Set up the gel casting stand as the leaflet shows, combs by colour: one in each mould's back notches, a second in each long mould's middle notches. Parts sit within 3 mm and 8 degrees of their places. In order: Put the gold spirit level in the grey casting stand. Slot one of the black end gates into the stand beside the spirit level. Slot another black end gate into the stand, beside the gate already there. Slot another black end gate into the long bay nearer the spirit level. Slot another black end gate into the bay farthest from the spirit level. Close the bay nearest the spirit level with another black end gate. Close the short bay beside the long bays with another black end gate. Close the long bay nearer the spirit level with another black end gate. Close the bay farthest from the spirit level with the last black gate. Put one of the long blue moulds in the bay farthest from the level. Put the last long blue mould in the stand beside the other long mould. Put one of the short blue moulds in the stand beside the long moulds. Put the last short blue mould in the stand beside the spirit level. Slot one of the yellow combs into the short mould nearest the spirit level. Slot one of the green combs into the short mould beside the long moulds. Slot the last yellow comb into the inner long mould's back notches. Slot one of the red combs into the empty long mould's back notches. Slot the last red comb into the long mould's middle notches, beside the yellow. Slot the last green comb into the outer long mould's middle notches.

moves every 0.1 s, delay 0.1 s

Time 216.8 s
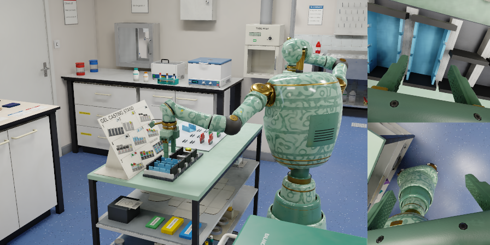C517 R667634871500600501593500538110e738593862 L483668693500600499541500591064e552631684

L520492547501496500500e505486493
L521498549501496499500e502490496
L520500550501496499500e499492499
L520500551501496499500e494491502
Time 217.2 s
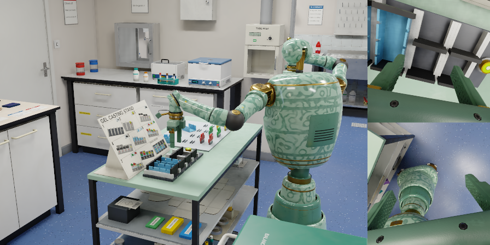C517 R667634871500600501593500538110e738593862 L491665713500600499535501594074e554626682

L520500550501496499500e492490503
L520500550501496499500e489490505
L518500550501496500500e483489510
L517500551501496500500e480491513
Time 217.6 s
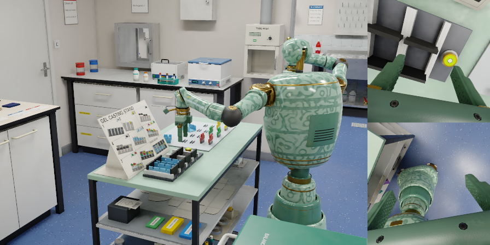C517 R667634871500600501593500538110e738593862 L499665734500600499530501595074e548621685

L515500552501496500500e475491519
L511501553501496499500e471490524
L506500553501496499500e469492529
L499499553501496500500e467494535
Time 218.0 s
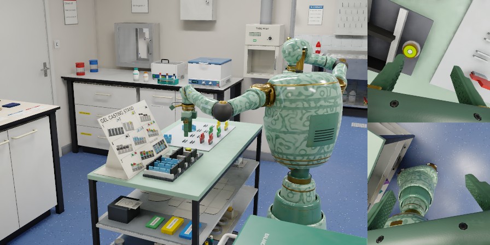C517 R667634871500600501593500538110e738593862 L505665756500600499524501597074e536617695

L488500549501496500500e469493539
L477499545501496501500e471493541
L465500536500495501500
L456499528501495501500
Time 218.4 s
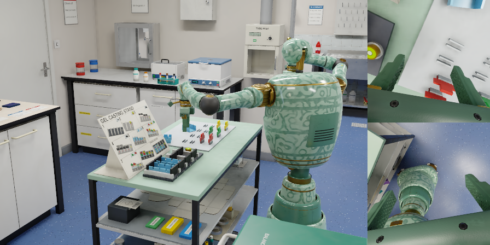C517 R667634871500600501593500538110e738593862 L498665776500600499518501598074e524615712

L451502521501496501500
L452505517501497501500
L459514513501496501500
L469521509500496502500
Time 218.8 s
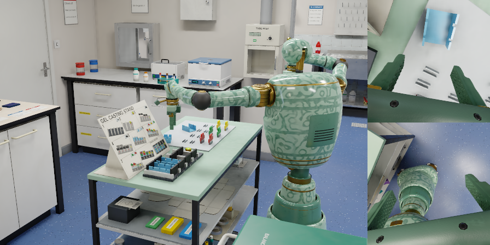C517 R667634871500600501593500538110e738593862 L479667786501600500512500599074e518613727

L482522504500497502500
L492518501
L497511499501499501500
hold
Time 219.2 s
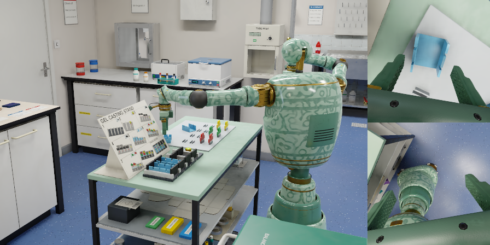C517 R667634871500600501593500538110e738593862 L473676788501600500508500600074e517614732

hold
L500499499500500501500
hold
hold
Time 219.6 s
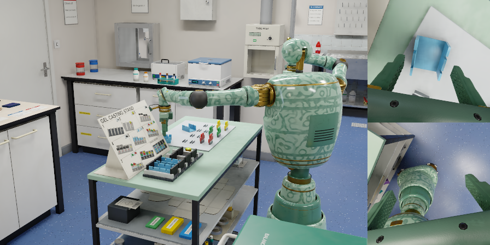C517 R667634871500600501593500538110e738593862 L472677787500600500508500600074e517614731

L501503500
L502507501500499499500
L501511501
L500513500
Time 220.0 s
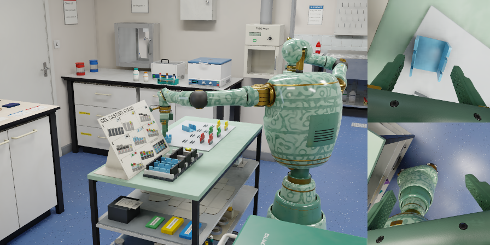C517 R667634871500600501593500538110e738593862 L473679788500600500507500600074e517615732

L500511499
L501507500
hold
hold
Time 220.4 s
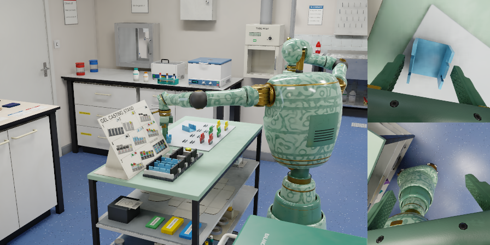C517 R667634871500600501593500538110e738593862 L473683788501600500507500600074e517615732

hold
L500499499500500500477
hold
hold
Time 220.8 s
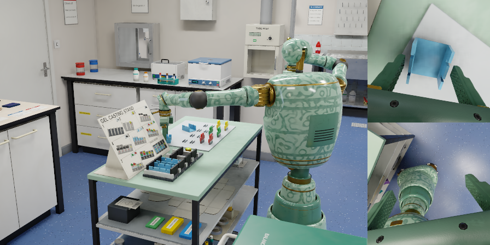C517 R667634871500600501593500538110e738593862 L473683788500600500507500600056e517615732

L500500500
hold
hold
L503491499500501501500
L507483497500502501500
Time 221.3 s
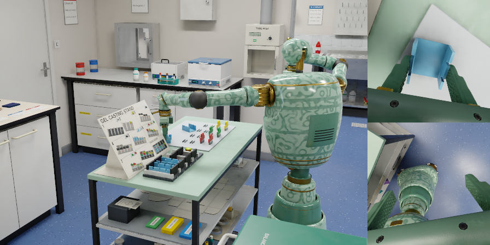C517 R667634871500600501593500538110e738593862 L473682788500600500507500600056e517615732

L518479493500503500500
L530478489500504499500
L540481485500504499500
L546484482500504499500
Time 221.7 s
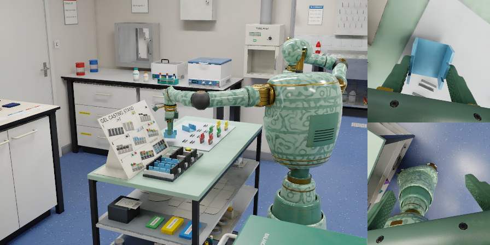C517 R667634871500600500593500538110e738593862 L484673784499600500513500599056e520614721

L547485479500504499500e515503465
L545486475499505498500e518504465
L538489468499505498500e521505465
L530490459499505499500e527504461
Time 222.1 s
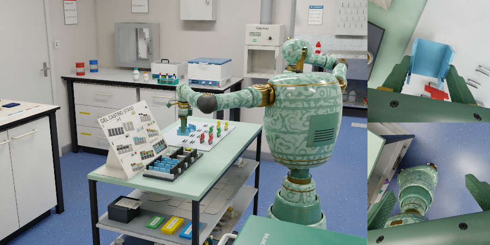C517 R667634871500600500593500538110e738593862 L502667773499600500519500598056e528615705

L519493452500504499500e532504460
L509494449500504499500e533506465
L501496448499504499500e534506467
L495498448499505499500e532507473
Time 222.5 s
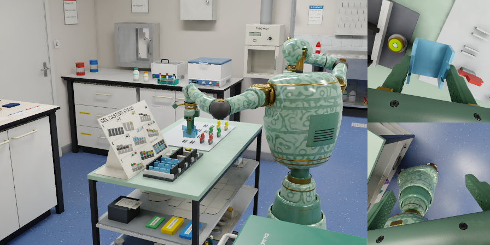C517 R667634871500600500593500538110e738593862 L507665752500600501525499597056e542618689

L490499448499505499500e528508479
L487499448499504500500e526509483
L485499448499504500500e522509487
L485500449500504500500e518511491
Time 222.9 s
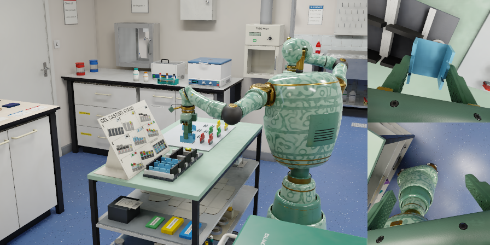C517 R667634871500600500593500538110e738593862 L502664730501600500532500595056e553622682

L485500449500504500500e516512493
L486502451499505501500
L488504458499505501500
L491506467499504500500
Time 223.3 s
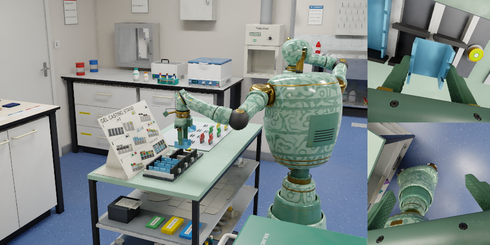C517 R667634871500600501593500538110e738593862 L496665710500600500538499592056e559626679

L494509479499503500500
L497510490500502500500e502512502
L499506498500501500500e501510502
L500502500
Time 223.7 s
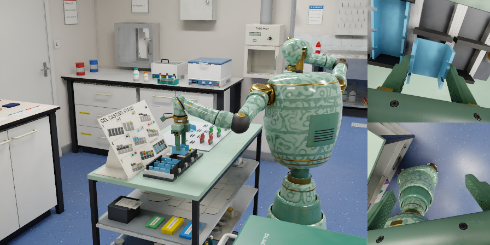C517 R667634871500600501593500538110e738593862 L495669705501600500541499591056e560630680

hold
hold
hold
L500501500
L500503499
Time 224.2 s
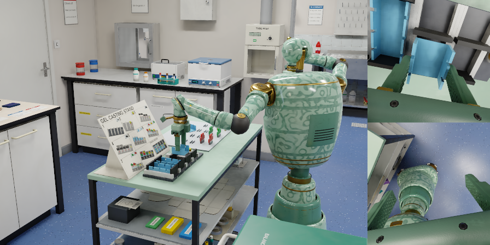C517 R667634871500600501593500538110e738593862 L495669705501600500541500591056e560631680

L500505499
L500505500
L500505500
L500504500
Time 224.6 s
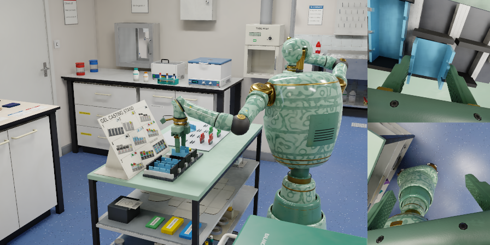C517 R667634871500600501593500538110e738593862 L494672705501600500542500591056e560632680

L500504500
L500505500
L500505499
L500505499
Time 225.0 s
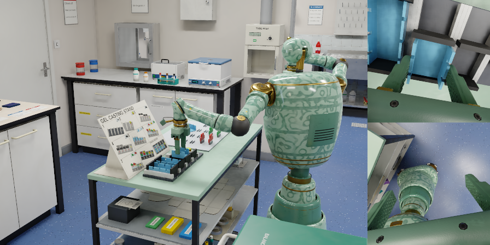C517 R667634871500600501593500538110e738593862 L494674705501600500541500591056e560634681

L501505500
L501505500
L500504500
L500504500
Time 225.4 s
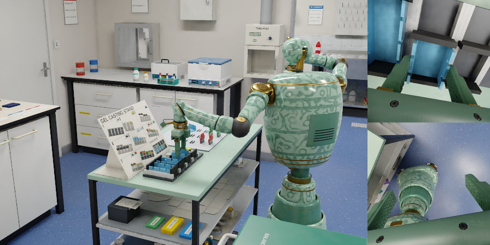C517 R667634871500600501593500538110e738593862 L494676705501600500541500591056e560635681

L500505500e501508502
L500505499
L500504499
L500504500
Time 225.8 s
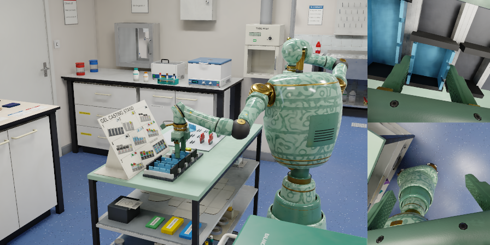C517 R667634871500600501593500538110e738593862 L494678705501600500541500591056e561638682

L501505500
L501505500
L500505500
L500504500
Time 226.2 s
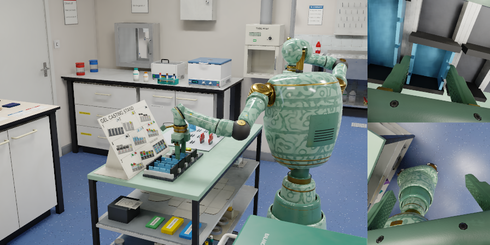C517 R667634871500600501593500538110e738593862 L494681705501600500541500591056e561639682

L500503500
hold
hold
hold
L500499500500500500510
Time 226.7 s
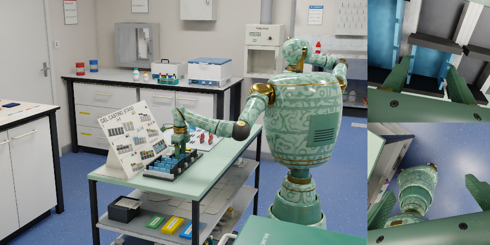C517 R667634871500600501593500538110e738593862 L494681705501600500541500591056e561640682

L500499500500500500508
hold
hold
hold
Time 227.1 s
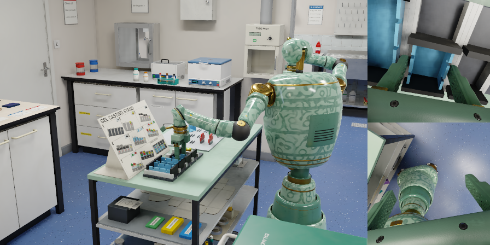C517 R667634871500600501593500538110e738593862 L494681705501600500541500591064e561639682

hold
L500491500
L501482503e497488497
L502478516500501500500e493484498
L503480530500502500500e490484500
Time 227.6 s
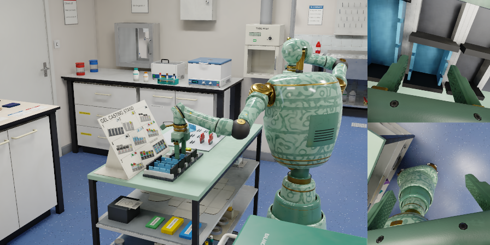C517 R667634871500600501593500538110e738593862 L495676706501600500541500591064e560635681

L504487544500503500500e484485504
L505494551500504500510e480488508
L505498554500505500500e478492511
L505500554500505500500e474491515
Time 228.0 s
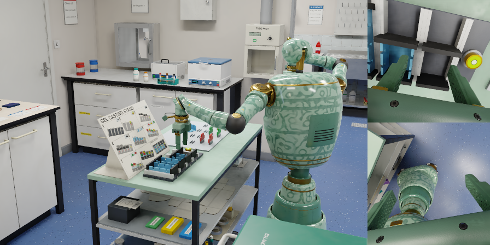C517 R667634871500600501593500538110e738593862 L496672725500600499546501589074e552630684

L505500555501505500500e473491517
L505500554501505500500e472494521
L505500554501505500500e471493524
L505499555501506500500e469491529
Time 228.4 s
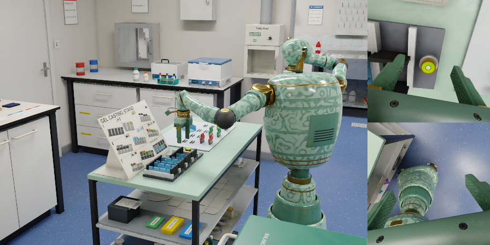C517 R667634871500600501593500538110e738593862 L498672748500600499553501585074e540626693

L505499555501506500500e469487532
L505499554501505500500e471486534
L505500554501505500500e472485538
L505500555501505500500e474485541
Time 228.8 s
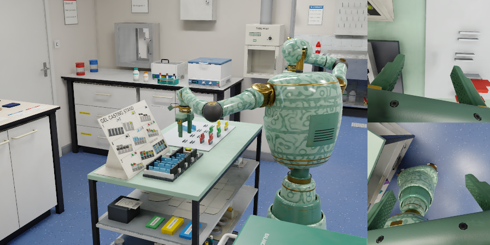C517 R667634871500600501593500538110e738593862 L501672772500600499559501581074e527620708

L504499554501505500500
L504499555501505501500
L505499555501505501500
L505499555501505500500
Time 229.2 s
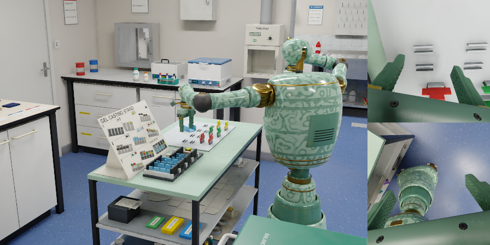C517 R667634871500600501593500538110e738593862 L503672795500600499565501576074e518613728

L504499554501505500500e490483551
L504499555501505501500
L504499555501505501500
L505500554501506500500
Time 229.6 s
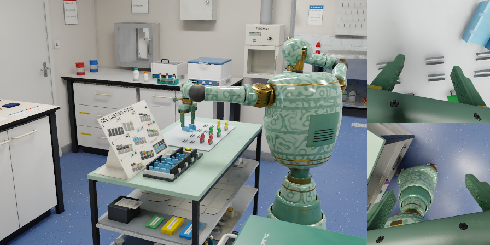C517 R667634871500600501593500538110e738593862 L505672818500600499570501571074e516607751

L504502549501505500500
L503504541501505501500
L501508528501504501500
L500511515501503501500
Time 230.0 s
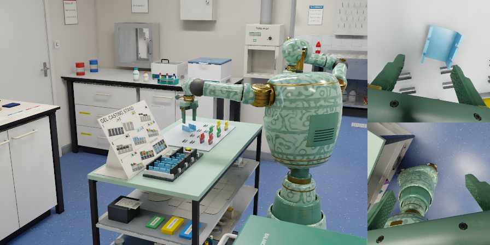C517 R667634871500600501593500538110e738593862 L507674838500600499576501565074e518607769

L499508506
hold
hold
hold
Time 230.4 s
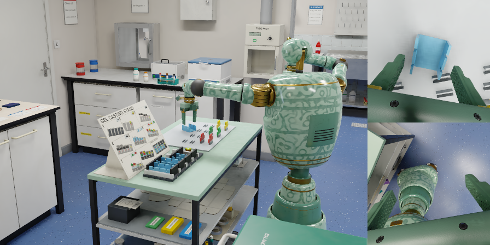C517 R667634871500600501593500538110e738593862 L507676840499600499577501564074e519608770

L500504500501500500500
L500508500501500499500
L500512500
L500513500
